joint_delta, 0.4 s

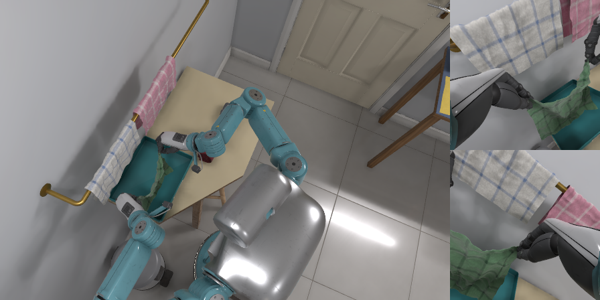R joints 91 35 -64 133 42 -92 79, 489 -56 1095, 33 24 -91, 92 14 37, 0, tips 14 40 125, 22 50 125, 5 52 125. L joints 133 56 -101 140 -112 70 -78, 447 139 1096, 17 -32 -93, -98 -10 -15, 0, tips 12 -41 126, 22 -49 125, 4 -49 126. Torso joints 259. Base. Camera 122 270 2213, 16 -38 -91, -82 -57 10

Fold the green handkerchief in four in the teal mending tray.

Rt502514496i499491497m500496498 L500500500500500500500500t504483495i498507496m500506497 B500500500
